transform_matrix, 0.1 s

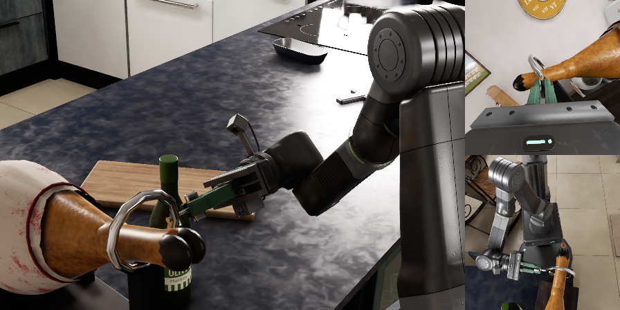R 469 -37 305, 30 95 0, 80 -25 -55, 8. Camera 31 726 834, 40 -80 -45, -89 -45 2
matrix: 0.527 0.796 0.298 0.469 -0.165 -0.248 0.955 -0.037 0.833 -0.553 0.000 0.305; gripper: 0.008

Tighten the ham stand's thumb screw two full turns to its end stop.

matrix: 0.845 0.444 0.298 0.468 -0.265 -0.137 0.955 -0.037 0.464 -0.886 0.002 0.305; gripper: 0.000
